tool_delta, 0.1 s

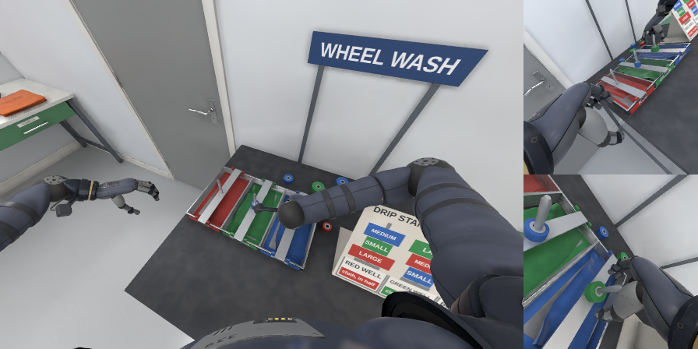R 126 613 317, 19 98 -4, 25 -1 97, 74, tips 15 2 125, 24 91 126, 6 91 126, -10 40 67, -21 39 59. L -402 548 325, 35 93 -5, -75 25 -61, 60, tips 15 -9 124, 21 -84 125, 4 -84 125, -13 -84 122, -27 -86 109. Base. Head -8 50. Camera 715, 0 77 64, 100 0 0

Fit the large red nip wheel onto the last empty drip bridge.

R495500474500500500499t500500500i500500500m500500500r499500501l500500500 L500500500500500500499t500500500i500500500m500500500r500501500l500501501 B500500500
